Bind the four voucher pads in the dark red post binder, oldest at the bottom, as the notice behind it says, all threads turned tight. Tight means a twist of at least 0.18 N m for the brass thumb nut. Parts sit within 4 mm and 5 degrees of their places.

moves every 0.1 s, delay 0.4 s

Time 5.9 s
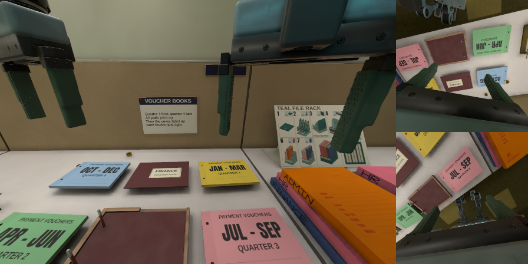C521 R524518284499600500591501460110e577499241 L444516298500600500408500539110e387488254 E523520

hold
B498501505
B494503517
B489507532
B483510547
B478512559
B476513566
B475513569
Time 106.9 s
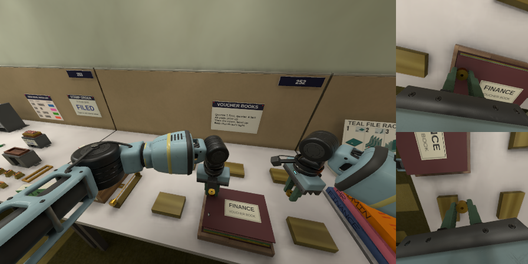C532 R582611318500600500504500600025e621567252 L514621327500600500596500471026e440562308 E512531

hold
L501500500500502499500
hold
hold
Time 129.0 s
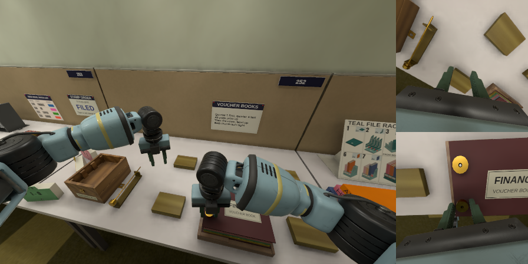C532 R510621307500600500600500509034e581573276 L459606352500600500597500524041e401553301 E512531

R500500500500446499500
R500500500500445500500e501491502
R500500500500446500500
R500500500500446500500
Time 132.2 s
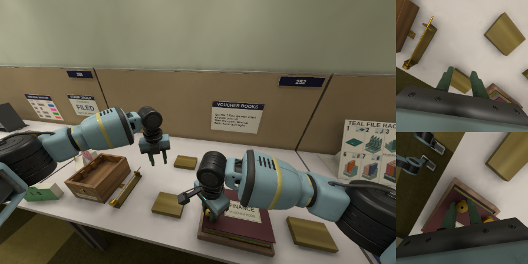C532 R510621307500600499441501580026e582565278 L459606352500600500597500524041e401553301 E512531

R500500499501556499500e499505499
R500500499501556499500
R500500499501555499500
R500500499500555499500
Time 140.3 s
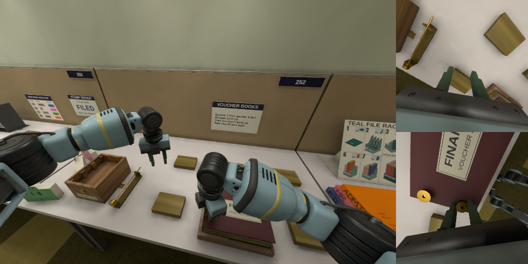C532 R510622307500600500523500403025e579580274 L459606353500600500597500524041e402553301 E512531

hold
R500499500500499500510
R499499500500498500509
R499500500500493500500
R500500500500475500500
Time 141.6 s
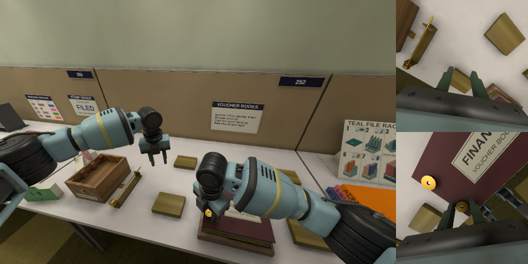C532 R510621307500600500572500431034e580577275 L459606353500600500597500524041e402553301 E512531

R500500500500448500500
R500500500500447500500e501490502
R500500500500447499500
R500500500500448499500
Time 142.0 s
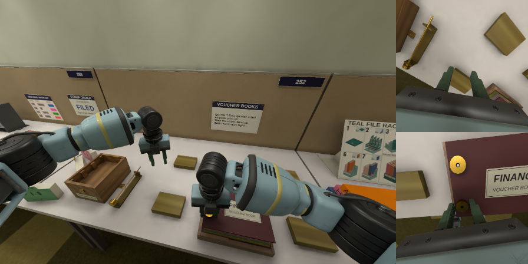C532 R510621307500600500600500503034e581573276 L459606352500600500597500524041e401553301 E512531

R500501500500448500500
R500500500500448500500
R500499500500447500500e500491502
R500500500500447500500
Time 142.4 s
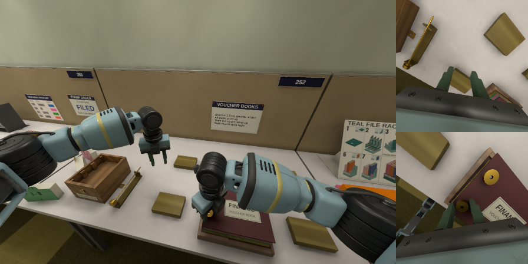C532 R510622307500600500567500574034e581569277 L459606353500600500597500524041e401553301 E512531

R500500500500448499500
R500500500500448499500
R500500500500451500495
R500500500499468500500e501494501
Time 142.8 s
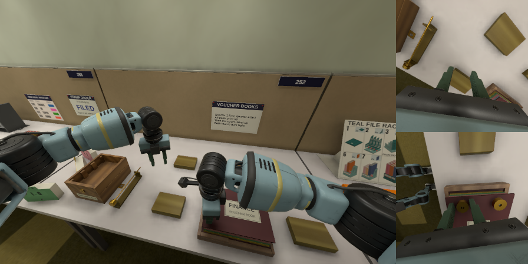C532 R510622307500600500494500600034e582567277 L459606353500600500597500524041e401553301 E512531

R500500500500490500500
R500500500500518500495
R500500500500542500500
R500500500500552500495
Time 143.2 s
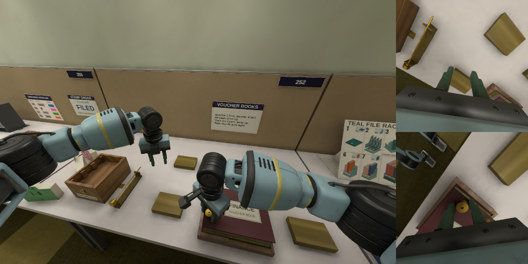C532 R510622307500600500429500570029e582565278 L459606353500600500597500524041e402553301 E512531

R500500500500554500500e500505499
R500500500500554500500
R500500499500554500500
R500500499500554500500
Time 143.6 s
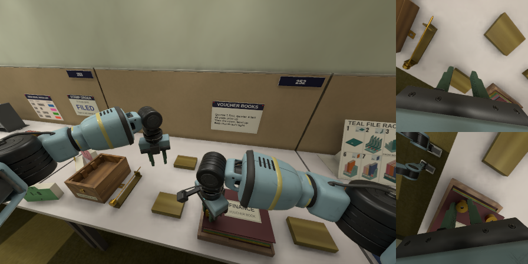C532 R510621307500600500450500586026e582564278 L459606352500600500597500524041e401553301 E512531

R500500499500553500500e500505499
R500500499501554500500
R500500499501554500500
R500500499500553500500
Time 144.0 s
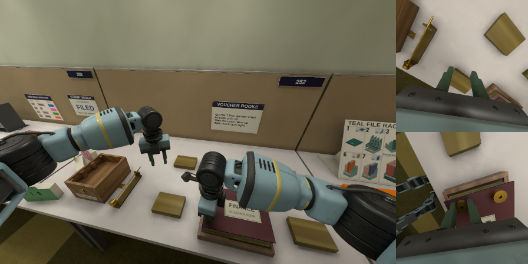C532 R510621307500600500538500593025e581567277 L459606352500600500597500524041e401553301 E512531

R500500499500554500500e499507498
R500500499500554500500
R500500499500549501500
R500500499500531501500
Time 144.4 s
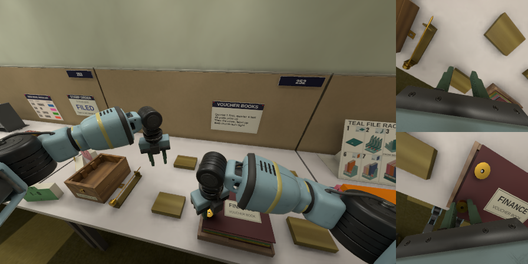C532 R510621307500600500593500536025e581570277 L459606352500600500597500524041e401553301 E512531

hold
R499500499500503500500
hold
hold
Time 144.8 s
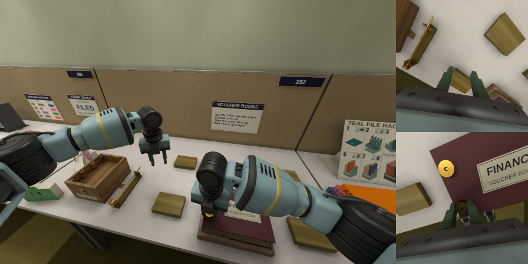C532 R510622307500600500593500464025e580574276 L459606353500600500597500524041e402553301 E512531

R499500499500514500500
R500500499500528501500e500502499
R499500499500533501500
R500500499500534500500
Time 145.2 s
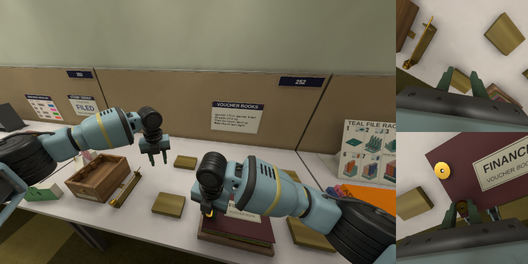C532 R510622307500600500592500460025e580575276 L459606353500600500597500524041e401553301 E512531

R500500500500534500500
R501500500500532500500
R500500500500520500500
R500500500
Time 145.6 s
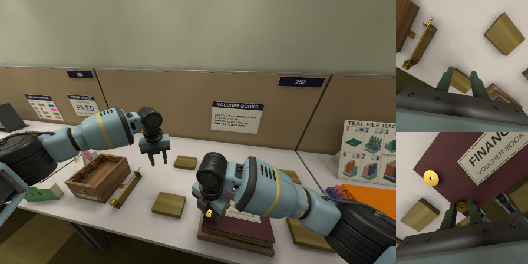C532 R510622307500600500575500434027e580576275 L459606353500600500597500524041e402553301 E512531

hold
R500500500500500500505
R500500500500502500500
R500500500500513500500
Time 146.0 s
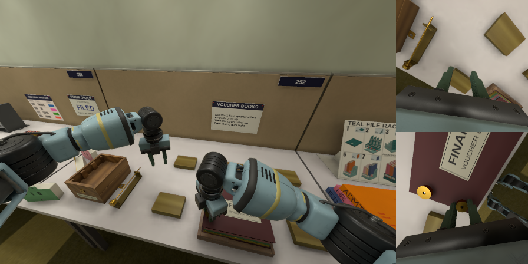C532 R510622307500600500541500409025e579579275 L459606353500600500597500524041e402553301 E512531

R500500500500525500500e499503499
R500500500500531500500
R500500500500531500500
R501500500500520500500
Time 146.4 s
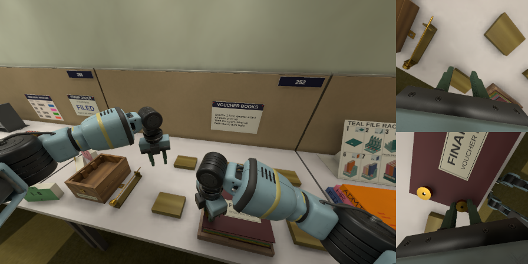C532 R510622307500600500537500407025e579579274 L459606353500600500597500524041e402553301 E512531

R501500500500509500505
hold
hold
hold
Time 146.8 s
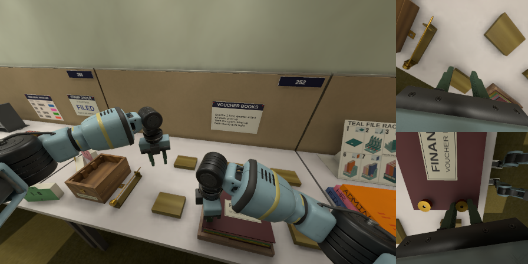C532 R510622307500600500500500400026e578581274 L459606353500600500597500524041e402553301 E512531

hold
R501500500500501500514
hold
R499497500500500500500
R499493500500498500500
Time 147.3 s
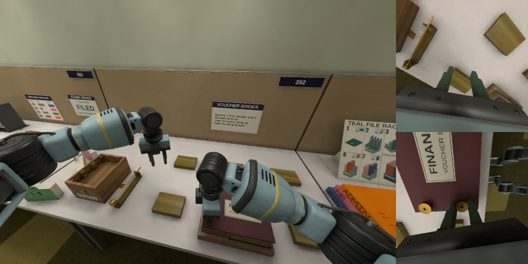C532 R510622307500600500497500400026e578582274 L459606353500600500597500524041e402553301 E512531

R502487499
R506483499501497500500e507489503
R515481497500495500500e518479503
R524481495500494500500e528471501
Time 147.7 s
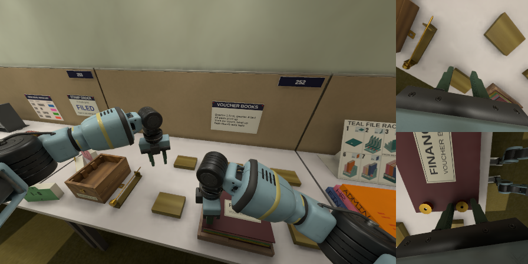C532 R510622307500600500496500400040e578582274 L459606353500600500597500524041e401553301 E512531

R535483494500492500500e537473495
R544486491500490500500e541483487
R548487490499489500500e544483482
R549488490499489499500e544479480
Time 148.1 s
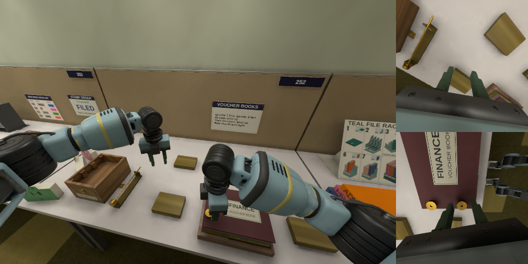C532 R515613306500600500503500400040e582576275 L459606353500600500597500524041e402553301 E512531

R549489490500489499500e542484476
R548488491500489500500e538490473
R543488492499490500500e532493474
R536491493499491500500e524494478
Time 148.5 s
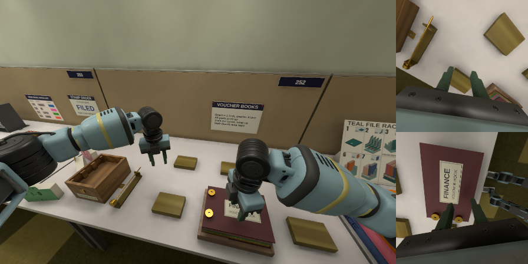C532 R531608303500600500516500401040e600567270 L459606353500600500597500524041e401553301 E512531

R525494495500494499500
R515496497500497499500
R507498499
hold
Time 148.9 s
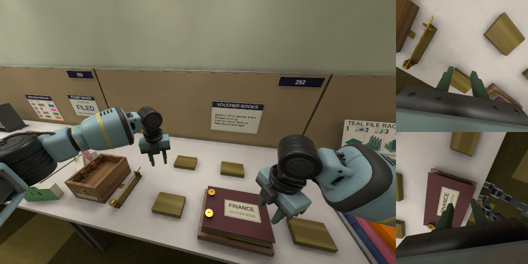C532 R552603299500600500532500405040e617561259 L459606353500600500597500524041e401553301 E512531

R500500500500500500500
hold
hold
hold
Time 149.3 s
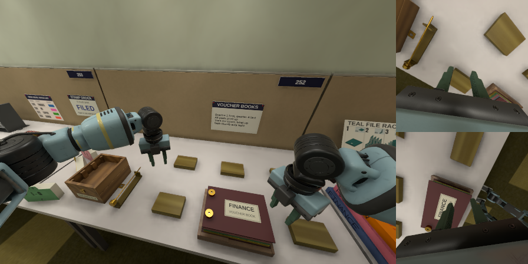C532 R560601298500600500537500407040e622560254 L459606353500600500597500524041e402553301 E512531

hold
hold
hold
hold
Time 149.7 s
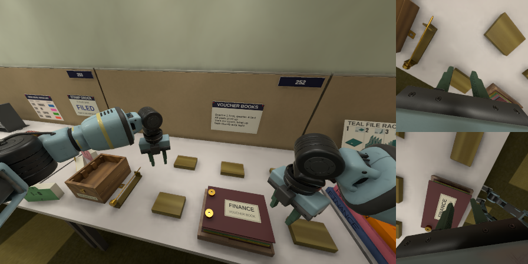C532 R560601298500600500537500407040e622560254 L459606353500600500597500524041e402553301 E512531

hold
hold
hold
hold
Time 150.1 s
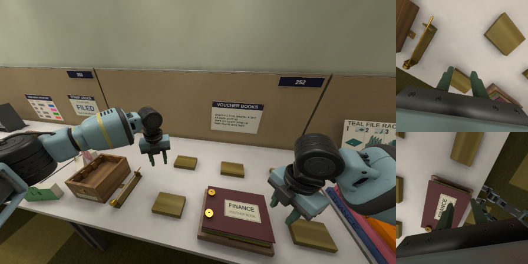C532 R560601297500600500537500407040e622560254 L459606353500600500597500524041e402553301 E512531

done
